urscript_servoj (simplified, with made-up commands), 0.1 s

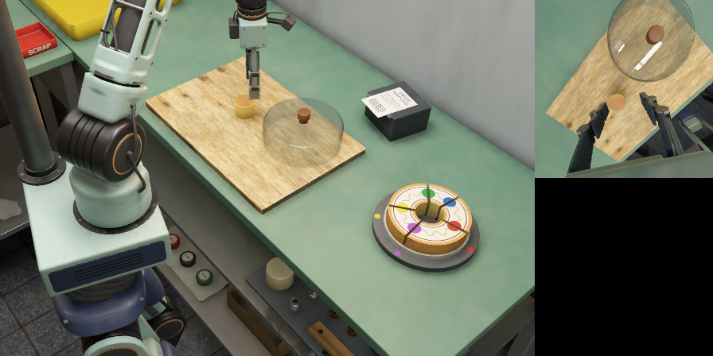R joints -38 34 3 99 -3 48 59, 419 328 133, 0 -1 -100, -28 -96 1, 70. Torso joints 427. Base. Camera -21 -823 1054, 27 65 -71, 93 -37 1
servoj([-0.6641, 0.5870, 0.0533, 1.7198, -0.0521, 0.8392, 1.0247])
rq_move(126)
set_torso([0.427])
set_base([0.000, 0.000, 0.0000])

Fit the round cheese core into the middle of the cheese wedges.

servoj([-0.7068, 0.6463, 0.0561, 1.6985, -0.0531, 0.7969, 1.0692])
set_base([0.000, 0.000, -0.0004])
